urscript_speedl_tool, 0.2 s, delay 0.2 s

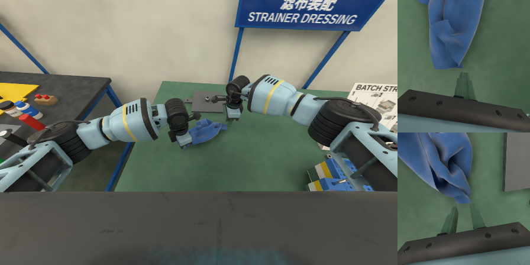R 152 523 439, 0 100 0, 0 0 100, 28. L -70 516 298, 1 100 0, 45 0 -89, 0. Base. Head 0 54. Camera 569, 0 81 58, 100 0 0

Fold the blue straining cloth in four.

speedl(in_tool([0.009, 0.001, 0.021, 0.00, 0.00, 0.04]), a=5) # right
rq_move(190) # right
speedl(in_tool([0.001, -0.005, 0.006, -0.01, 0.00, 0.69]), a=5) # left
rq_move(250) # left
set_base([0.000, 0.000, 0.00])
set_head([0.00, 0.00])
